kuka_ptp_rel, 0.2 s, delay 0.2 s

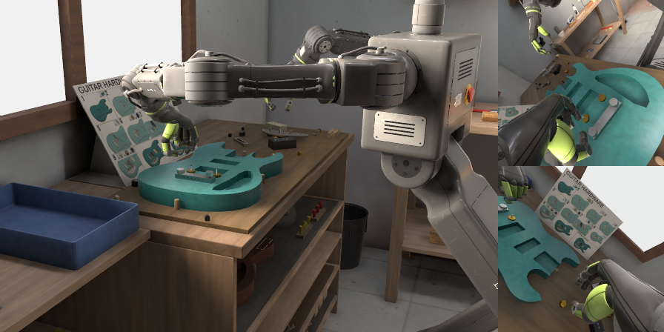R joints 88 56 -80 119 65 -72 49, 483 -177 184, 0 0 -100, 96 28 0, 27, tips 15 26 124, 24 68 125, 6 68 125, -10 40 66, -21 39 60. L joints 90 39 -98 63 131 -75 -83, 545 208 108, 0 0 -100, 15 99 0, 11, tips 18 -28 106, 18 -66 108, 6 -43 73, -10 -40 65, -22 -40 58. Torso joints 367. Base. Camera -333 1240 496, 52 -80 -29, -84 -55 1

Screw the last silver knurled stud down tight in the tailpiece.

R: PTP_REL {A1 -0.04, A2 -0.01, A3 -0.02, A4 -0.09, A5 0.00, A6 0.06, A7 -0.06}
R: GRIP(27.5)
L: PTP_REL {A1 3.94, A2 5.05, A3 -4.34, A4 11.48, A5 -9.30, A6 11.86, A7 22.79}
L: GRIP(11.5)
L: SET_little({little_x 0.9, little_y 1.0, little_z 0.7})
